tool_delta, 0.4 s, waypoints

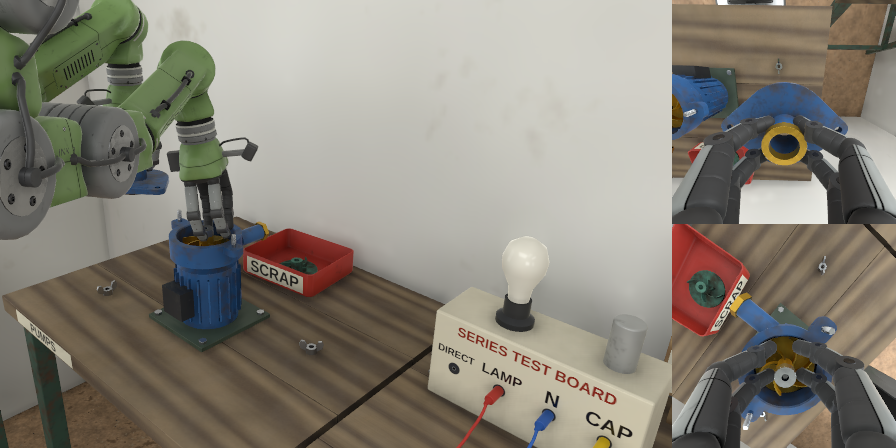R -184 400 916, 15 99 -1, -1 0 -100, 17, tips 18 -15 147, 18 17 146, -18 21 147, -18 -19 147. L -360 346 1067, 2 100 -1, -75 2 67, 19, tips 20 17 146, 18 -18 146, -18 -16 146, -18 17 145. Base. Camera 576, 1 39 92, 100 -4 0

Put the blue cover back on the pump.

R500499501502500493483t500520490i500472486m500469486r500531484 L500500497500500500485t496465479i506550462m506548463r506452462 B500500500
